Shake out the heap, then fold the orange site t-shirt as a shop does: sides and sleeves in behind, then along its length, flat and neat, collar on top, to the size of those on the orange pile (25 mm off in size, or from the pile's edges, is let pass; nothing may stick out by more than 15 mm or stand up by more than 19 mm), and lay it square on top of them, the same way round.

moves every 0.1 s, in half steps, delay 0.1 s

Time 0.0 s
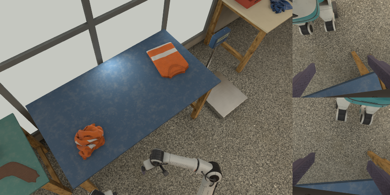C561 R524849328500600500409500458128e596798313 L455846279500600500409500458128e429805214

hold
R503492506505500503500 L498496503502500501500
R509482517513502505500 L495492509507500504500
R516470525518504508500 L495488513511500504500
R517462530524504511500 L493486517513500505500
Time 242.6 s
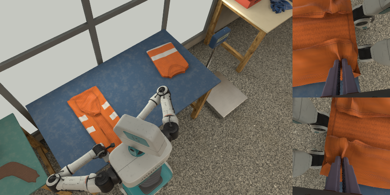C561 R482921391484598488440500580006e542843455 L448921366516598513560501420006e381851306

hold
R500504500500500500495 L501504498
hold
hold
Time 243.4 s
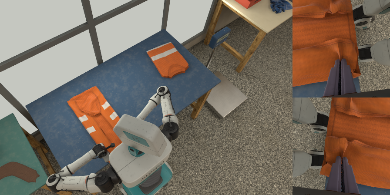C561 R482921391484598488440500580003e542843455 L448921366516598513560501420002e381851306

L501504498
R500504500
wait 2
R500496500 L500498500
R499488502 L500490500
R498480503 L499482502
R498476503 L498476503
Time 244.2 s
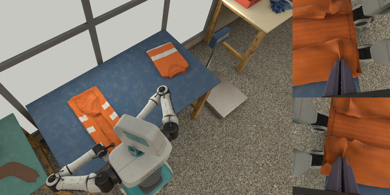C561 R482919392484598488440500580003e543841456 L448919366517598513560500420002e381850307

R498474503 L497472505498498499500
R497472505 L497472505
R497472505 L497474505
R495474504 L498474503
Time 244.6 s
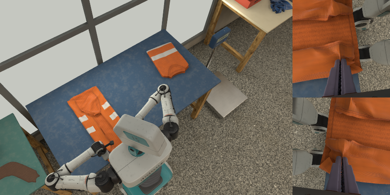C561 R482913393484598488440500580003e543838456 L447913367517598512560499420002e380848308

R496478503 L498478503
R498484503 L499484502
R499490502 L499490502
hold
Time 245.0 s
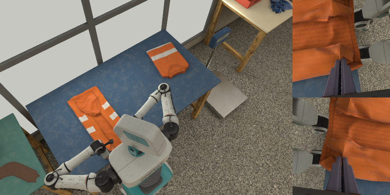C561 R481909393484598488440500580003e543835456 L447909367517598512560499420002e380846309

hold
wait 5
R499500502 L497500501
R498500503 L496500503 B499500500
R496500507 L496500507 B497500500
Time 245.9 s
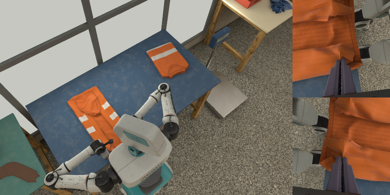C561 R481909393484598488440500580003e543835456 L446909367517598512560499420002e380846308

R493500508 L495500509 B495500500
R492500509 L492500509 B493500500
R490500513 L489500512 B492500500
R489500515 L488500514 B491500500
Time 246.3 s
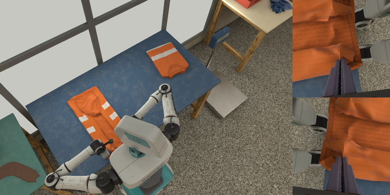C561 R481909393484598488440500580003e545835454 L446909368517598512560499420002e381845307

R486500517 L488500516 B490500500
R485500519 L485500519 B489500500
R484500521 L484500521 B487500500
R481500521 L483500522 B486500500
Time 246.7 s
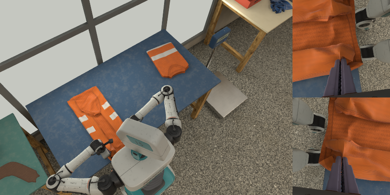C561 R481909394484598487440500580003e549835450 L446909368517598512560499420002e384845304

R481498521e497490501 L483498522 B486500500
R480500523 L479498525 B485500500
R479500525 L478500527 B484500500
R481500526 L479500525 B484500500
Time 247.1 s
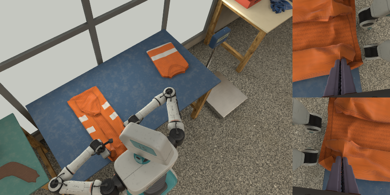C561 R481909394484598487440500580003e552834445 L446909368517598512560499420002e389845300

R481500526 L479500525 B484500500
R478500527 L479502525 B484500500
R479500525 L481500526 B484500500
R481500526 L481500526 B484500500
